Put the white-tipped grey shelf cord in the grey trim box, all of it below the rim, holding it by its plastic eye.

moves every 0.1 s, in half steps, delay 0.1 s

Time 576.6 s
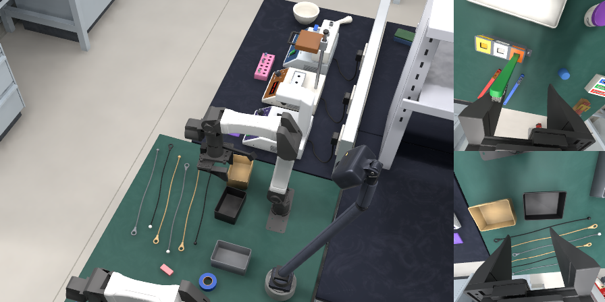C550 R507875538500600500472500404075 L432882403500600500474500404075

hold
R496502505500504500500
R489506512500512500500
R478514521500524500500
R467520530500534500500
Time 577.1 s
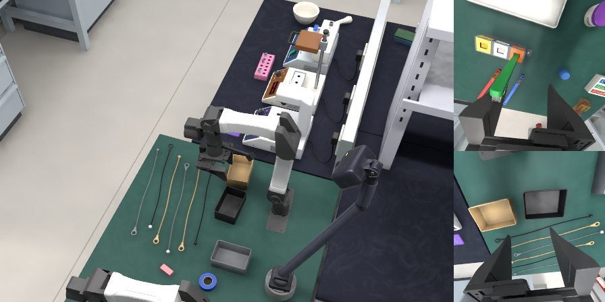C550 R505875539500600500468500405075 L432882404500600500473500404075

R461524536500540500500
R459524540500544500469
R456524539500544500500
R458524538500544500500
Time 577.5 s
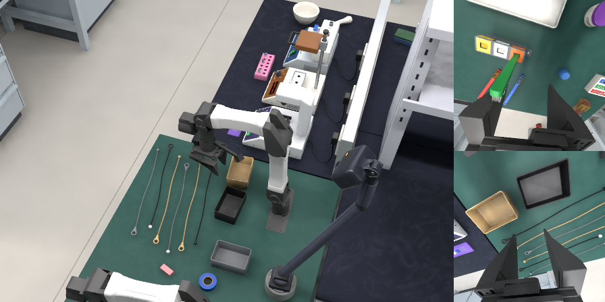C550 R498880546500600500445500417044 L432882404500600500474500404075

R458522538500544500500
R458522538500544500500
R456522539500544500500
R457522541500544500500
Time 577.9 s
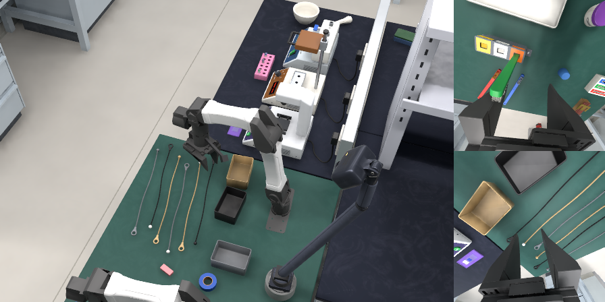C550 R490884553500600500424500435044 L432882404500600500474500404075

R458522543500544500500
R459522544500544500500
R460524542500542500500
R459526540500544500500
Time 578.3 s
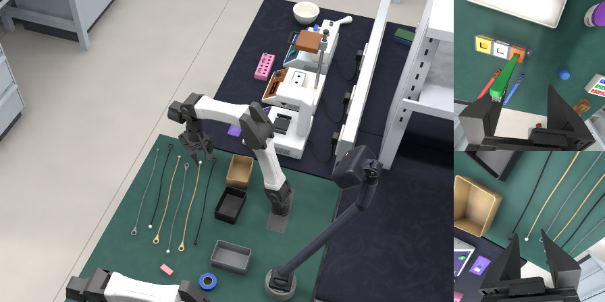C550 R484888560500600501410500456044 L432882404500600500474500404075

R458526538497544499500
R457526541499544498500
R456536542500542500500
R457550541500542500500
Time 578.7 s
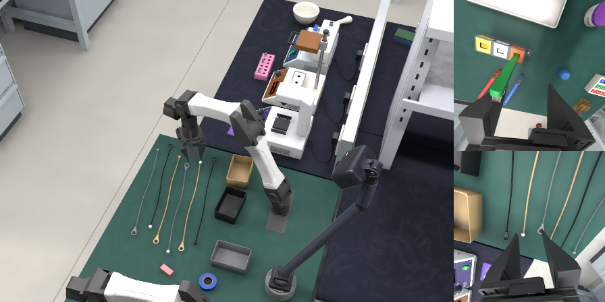C550 R475893568500600500401500486044 L432882404500600500474500404075

R461558536500538500500
R469556529500532500500
R480542517500520500500
R489522509
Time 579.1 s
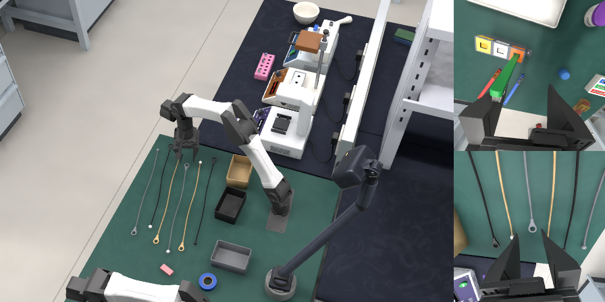C550 R468903574500600500400500508044 L432882404500600500474500404075

R498508504
hold
R500502500500502500490
R499506503503504501500
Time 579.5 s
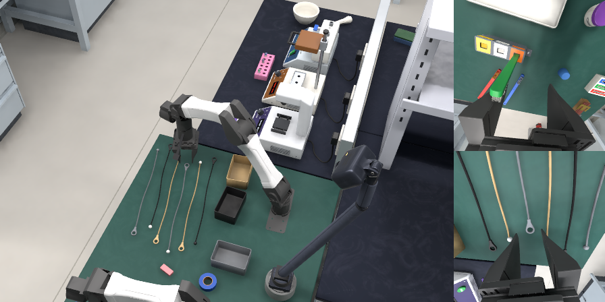C550 R467905575500600500401500510042 L432882404500600500474500404075

R500512504506508501500
R501520506511512503500
R500528507514514503500
R500532507513512501500
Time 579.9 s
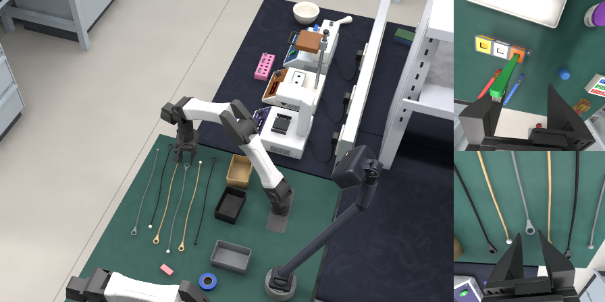C550 R467907576499600505401498515034 L432882404500600500474500404075

R499528506
R499518503
R498508501501502502500
R500504500501502502466
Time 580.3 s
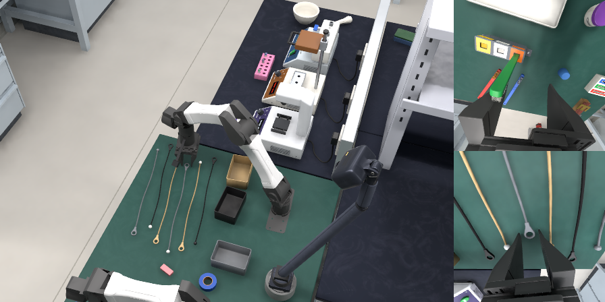C550 R467911576499600509402497519034 L432882404500600500474500404075

hold
hold
R501506502
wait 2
R498494497500496500500
R496482490500494504500
